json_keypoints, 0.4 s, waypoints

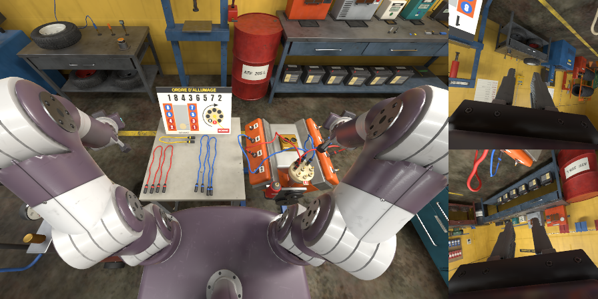R 454 -419 1273, 72 -46 -52, 53 85 -1, 32. L 453 434 1272, 74 45 -51, -52 85 -1, 29. Base. Head 0 57. Camera 23 10 1744, 53 0 -85, 0 -100 1
{"right": {"points": [367.3, -363.8, 1334.8, 440.4, -440.8, 1273.2, 467.9, -397.0, 1272.8]}, "left": {"points": [364.8, 380.2, 1333.2, 440.1, 455.2, 1272.3, 465.9, 413.2, 1272.5]}, "base": [0.0, 0.0, 0.000], "head": [0.001, 0.999]}

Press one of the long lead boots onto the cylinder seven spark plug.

{"right": {"points": [356.2, -373.2, 1335.3, 429.9, -449.8, 1273.8, 457.4, -406.0, 1273.9]}, "left": {"points": [353.7, 371.0, 1338.9, 429.5, 446.4, 1279.2, 455.4, 404.5, 1279.4]}, "base": [3.2, 2.2, -0.001]}
